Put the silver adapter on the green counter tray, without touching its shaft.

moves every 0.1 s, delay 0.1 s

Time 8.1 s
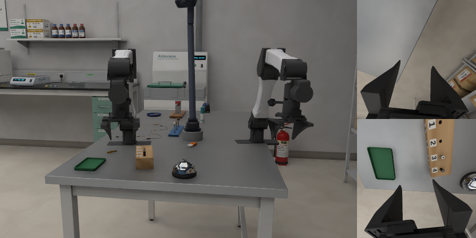C511 R450575530502600501600498506075 L596577539498600500600502506075

hold
R501500498498498498500
R504499496494496496493
R507499495491492493500
R509498495487488490493
R512494496483485487500
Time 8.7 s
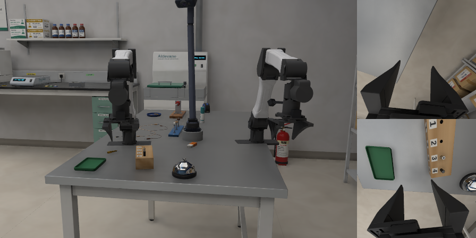C511 R451577530505600500599496510061 L596577539498600500600502506075

R513489496479481484493
R514488497478479483500
R514490498478478483496
R514492500478477483500
R515494501478477483496
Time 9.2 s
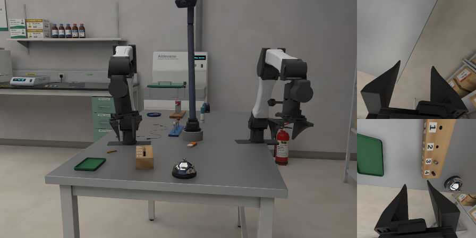C511 R454575533522596485594484531050 L596577539498600500600502506075

R516494502478477483500
R516493502478477483496
R515493502477477483500
R515492503477477483496
R515493504477476484500
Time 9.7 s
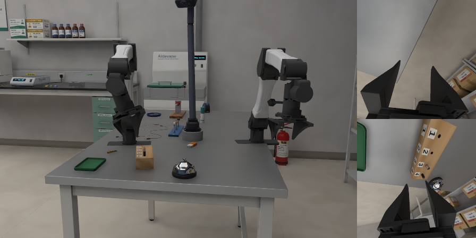C511 R458575537542587475580477555038 L596577539498600500600502506075

R516492503477476484500
R516493503477476484500
R516494504477476483497
R515495504477477483500
R514497504477477483500
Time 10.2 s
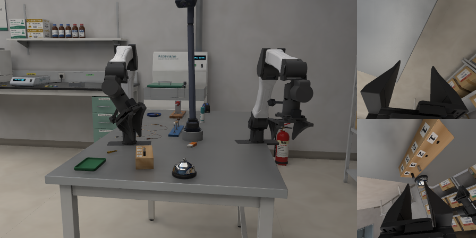C511 R462575541562573472560478577035 L596577539498600500600502506075

R513501506479477483500
R512506509483478483500
R511508511485480484500
R510508512488482485500
R509510512491486487500
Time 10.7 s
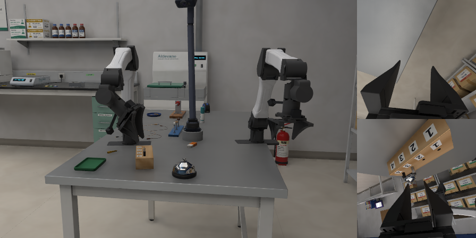C511 R465577544578557477538485591035 L596577539498600500600502506075

R507510511495489490500
R505508510
R504505508499495494500
hold
hold
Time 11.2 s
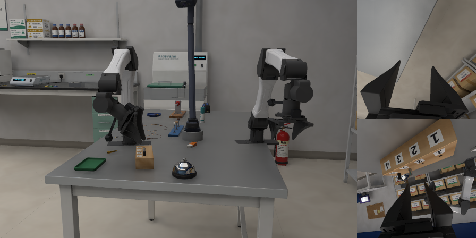C511 R466579545584551480528490595035 L596577539498600500600502506075

hold
R501505505503500497500
R503504498497500498500
R505504490491500499500
R506508487488500499500
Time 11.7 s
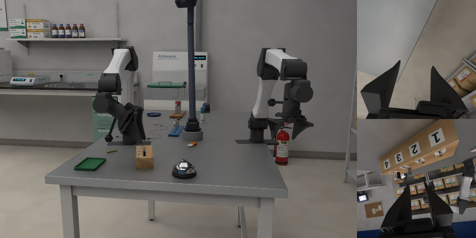C511 R467579545584550480527492596035 L596577539498600500600502506075

R507512486487500499500
R507517491491500499500
R507522496496500499500
R506520499499500499500
R505516500501500500500
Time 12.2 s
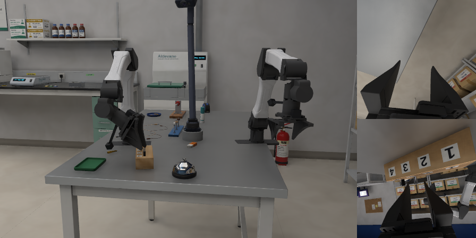C511 R468586543584549476528499596035 L596577539498600500600502506075

R504513500
hold
hold
hold
hold
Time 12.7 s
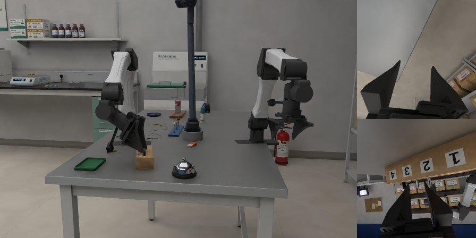C511 R468587542584549476528499596035 L596577539498600500600502506075

hold
R503503502504500498486
R503498500505500497481
R503494499504500497500
R503491498502499497500
hold
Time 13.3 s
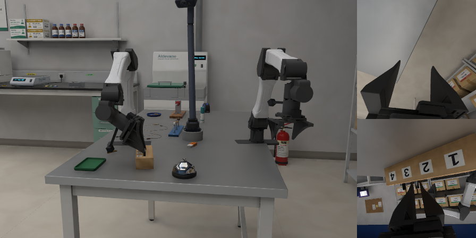C511 R468587542584549477528497596016 L596577539498600500600502506075

hold
R503493499
R502494499501499498492
hold
hold
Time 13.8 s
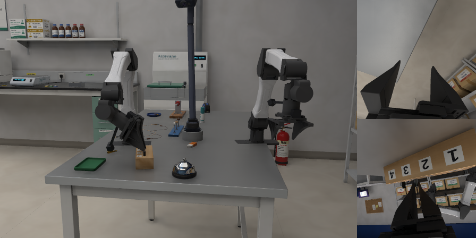C511 R468586542584548477528497596008 L596577539498600500600502506075

R502494497500500498497
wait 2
R502494498
R502491498
R503487499499499498500
R503482499
R503477500
R502472501
R502467500499500498500
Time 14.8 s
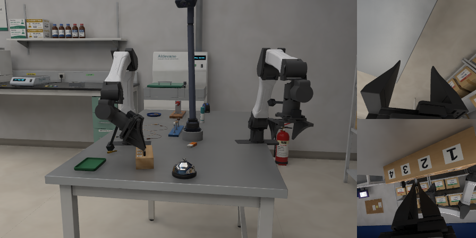C511 R468585543584549478528495596008 L596577539498600500600502506075

R502461499
R503457498
R502458496495499498500
R502464495495499498500
R502474497496499498500
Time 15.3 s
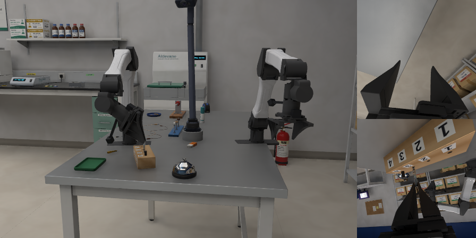C511 R468576542584549477528496596008 L596577539498600500600502506075

hold
hold
hold
R497496501501499503500
R491504502504499509500
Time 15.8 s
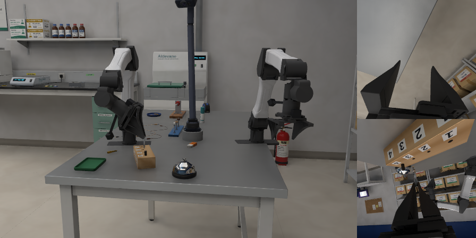C511 R468574542584549478528495596008 L596577539498600500600502506075

R483506503506498515500
R476507503508498521500
R470506503509497526500
R467505504509497529500
R465504504508496531500
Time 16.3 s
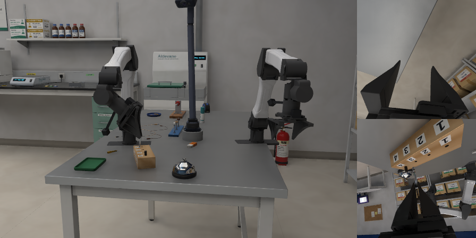C511 R463574542576562481528495596008 L596577539498600500600502506075

R465505503508495531500
R463507502509495532500
R461508501509496532500
R459508500508496532500
R457508500508496532500
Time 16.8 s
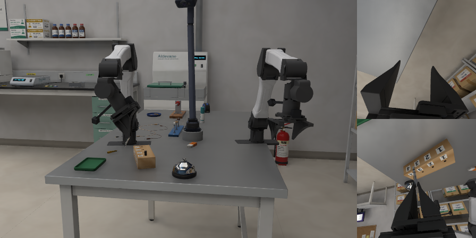C511 R453575540553584487527498596008 L596577539498600500600502506075

R457507499508496532500
R457506498508496532500
R458506497507496532500
R459506496507497532500
R460511495506498532500
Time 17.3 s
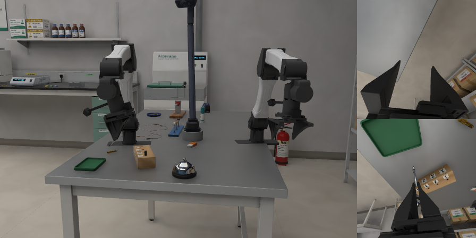C511 R440578540523597495525499597008 L596577539498600500600502506075

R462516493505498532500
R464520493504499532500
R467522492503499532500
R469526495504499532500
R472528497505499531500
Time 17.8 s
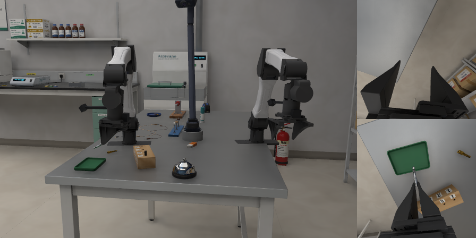C511 R429583538491600501522501598008 L596577539498600500600502506075

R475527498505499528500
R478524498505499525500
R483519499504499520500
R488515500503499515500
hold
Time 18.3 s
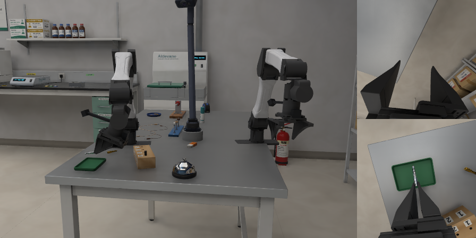C511 R422592538465593508520498598008 L596577539498600500600502506075

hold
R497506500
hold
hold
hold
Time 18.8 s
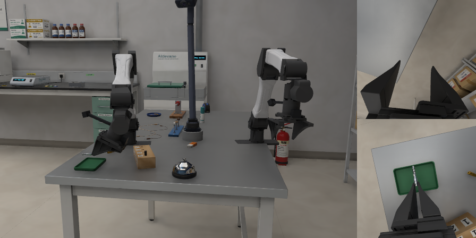C511 R421592538461592508520500598008 L596577539498600500600502506075

R501507497497500499500
R503509493492500496500
R503515493490500495500
R503520494491500494500
R503524497494500495500
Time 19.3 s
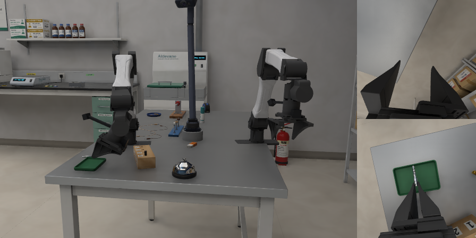C511 R421596538462592506520502598008 L596577539498600500600502506075

R502525499498499496500
R500522501500500497500
R500518502
R500516503503500498500
hold
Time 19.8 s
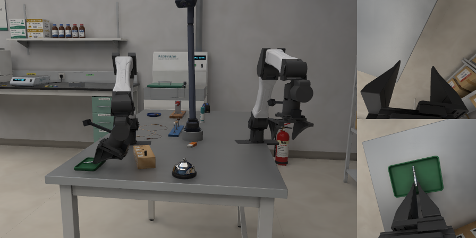C511 R422601538464593503520504598008 L596577539498600500600502506075

hold
R499512504503500498510
hold
hold
R499510504502500498500
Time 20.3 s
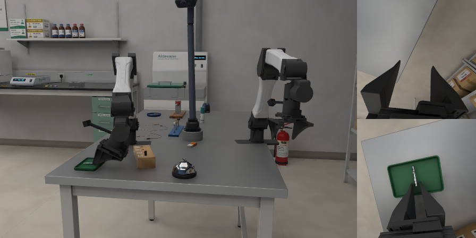C511 R422601538464593504520504598018 L596577539498600500600502506075

R500508504
R501496503501500498500
R503483504500500497511
R504471507501500496500
R505460511502499494524
R507447515500499491500
R508441518499498488510
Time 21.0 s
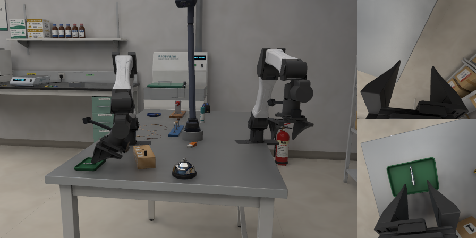C511 R422594540466594505519502598051 L596577539498600500600502506075

R507445518497498488500
R504454514497498490500
R503469509498498493500
R502482505
R502490503
